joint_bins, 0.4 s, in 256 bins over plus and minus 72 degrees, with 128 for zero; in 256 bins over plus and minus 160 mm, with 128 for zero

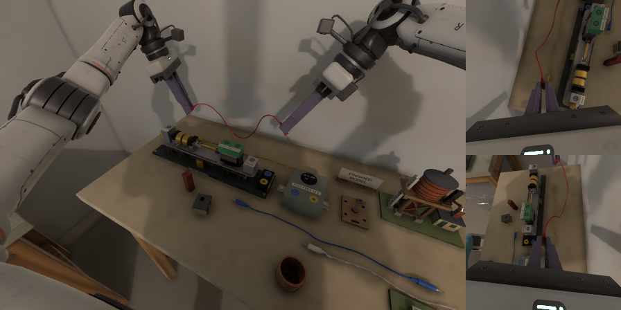R joints 107 7 -101 46 -44 81 -39, 569 37 158, -10 51 -86, 96 -18 -22, 10. L joints 87 33 -42 36 -112 107 -75, 628 364 124, 12 -31 -94, -96 -27 -4, 10. Torso joints 285. Base. Camera 149 29 412, 70 26 -66, 35 -94 0

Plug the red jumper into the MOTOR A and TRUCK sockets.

120 133 138 147 131 98 136 0 120 141 144 134 145 130 137 0 128 128 128 128
